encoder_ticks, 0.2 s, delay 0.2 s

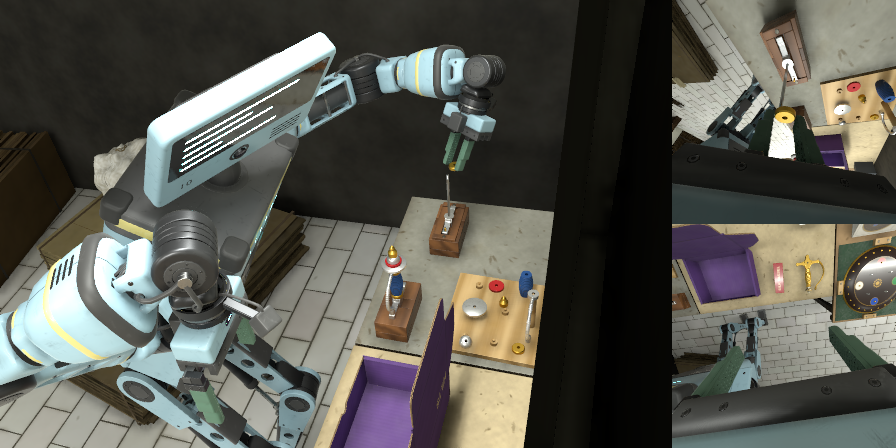R joints 46 128 16 104 138 -111 22, 288 -421 489, 0 0 -100, 0 -100 0, 110. L joints 109 63 -69 86 112 -110 81, 470 379 224, -29 -35 -89, 78 -63 0, 26. Torso joints 405. Base. Camera 634 -896 1187, -26 71 -65, 96 23 -13
2567,3504,2230,3231,3615,785,2302,110,3285,2761,1262,3024,3326,799,2967,26,405,0,0,2048

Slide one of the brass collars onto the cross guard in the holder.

2567,3504,2230,3232,3615,786,2303,110,3278,2776,1263,3033,3326,801,2961,16,405,0,0,2048
